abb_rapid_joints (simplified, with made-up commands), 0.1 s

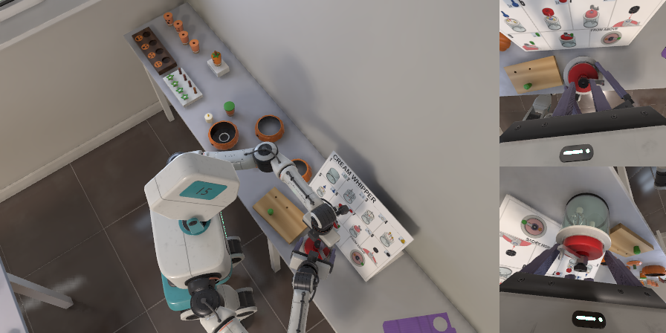R joints 93 64 -100 128 77 -41 15, 455 -103 945, 40 57 -72, -82 58 0, 111. L joints 98 -9 -80 63 93 -102 -82, 456 -102 1011, 0 0 -100, 42 -91 0, 36. Torso joints 335. Base. Camera 227 -503 2479, 4 46 -89, 97 -24 -8
T_ROB_R: MoveAbsJ [93.2,63.6,-99.6,128.0,76.9,-40.6,14.8], v10, fine, tool0;
T_ROB_R: g_MoveTo 111.3;
T_ROB_L: MoveAbsJ [98.3,-9.0,-79.6,62.8,93.1,-101.7,-82.0], v10, fine, tool0;
T_ROB_L: g_MoveTo 36.2;
Set_torso [335.1];
Set_base [0.0,0.0,0.0];

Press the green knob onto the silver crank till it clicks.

T_ROB_L: MoveAbsJ [99.4,-7.8,-77.5,61.8,95.0,-103.7,-75.6], v150, fine, tool0;
Set_base [-0.1,0.0,0.0];
